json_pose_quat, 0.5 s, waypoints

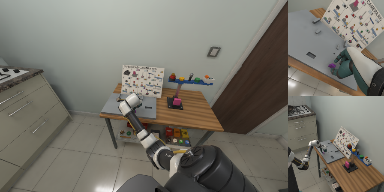R 529 -377 62, 0 0 -100, 67 -74 0, 12, tips 15 28 124, 15 65 126, 6 44 74, -10 40 66, -21 39 60. Base. Head -41 36. Camera 94 -61 645, 56 -53 -63, -66 -75 5
{"arm": {"position": [0.529, -0.377, 0.062], "rotation": [0.001, 0.932, 0.362, -0.002], "gripper": 0.012, "thumb": [0.015, 0.028, 0.124], "index": [0.015, 0.065, 0.126], "middle": [0.006, 0.044, 0.074], "ring": [-0.010, 0.040, 0.066], "little": [-0.021, 0.039, 0.060]}, "base": [0.000, 0.000, 0.000], "head": [-0.717, 0.629]}

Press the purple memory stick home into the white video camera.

{"arm": {"position": [0.529, -0.377, 0.050], "rotation": [0.001, 0.932, 0.361, -0.001], "thumb": [0.015, 0.027, 0.125], "index": [0.015, 0.066, 0.126], "ring": [-0.010, 0.040, 0.067], "little": [-0.021, 0.039, 0.059]}, "head": [-0.715, 0.629]}
